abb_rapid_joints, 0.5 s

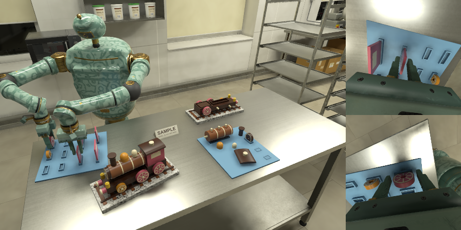R joints 96 35 -95 101 -127 100 104, 500 -149 37, 0 0 -100, -93 -38 0, 67. L joints 96 10 -87 64 119 -109 111, 596 49 72, 0 0 -100, 37 -93 0, 20. Torso joints 254. Base. Camera 1311 564 719, -85 -10 -52, -11 99 -1
T_ROB_R: MoveAbsJ [96.1,35.3,-95.2,101.5,-126.6,99.9,103.6], vmax, fine, tool0;
T_ROB_R: g_MoveTo 67.4;
T_ROB_L: MoveAbsJ [96.0,9.7,-86.7,63.8,119.2,-108.8,110.8], vmax, fine, tool0;
T_ROB_L: g_MoveTo 20.3;
Set_torso [254.1];
Set_base [0.0,0.0,0.0];

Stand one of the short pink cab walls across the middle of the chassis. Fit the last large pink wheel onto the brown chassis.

T_ROB_R: MoveAbsJ [95.5,35.5,-95.1,101.5,-127.1,99.3,104.2], vmax, fine, tool0;
T_ROB_R: g_MoveTo 48.4;
T_ROB_L: MoveAbsJ [95.6,9.8,-86.7,63.7,118.8,-108.5,110.5], vmax, fine, tool0;
T_ROB_L: g_MoveTo 0.3;
Set_base [0.0,-0.1,0.0];
